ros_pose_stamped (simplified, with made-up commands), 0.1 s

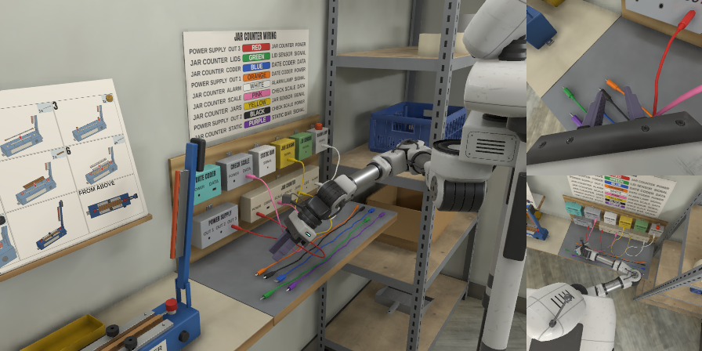R 672 106 59, 54 45 -71, 64 -77 0, 34. Base. Camera 174 1096 654, 45 -83 -32, -88 -47 -1
pose: {position: {x: 0.6719, y: 0.1059, z: 0.0586}, orientation: {x: -0.869, y: -0.315, z: -0.359, w: 0.129}}
gripper: {position: 0.0338}
base: {forward: 0.0000, left: 0.0000, turn_left: 0.000}

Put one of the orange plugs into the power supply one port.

pose: {position: {x: 0.6750, y: 0.1086, z: 0.0466}, orientation: {x: -0.865, y: -0.325, z: -0.356, w: 0.137}}
base: {forward: -0.0001, left: 0.0000, turn_left: 0.000}
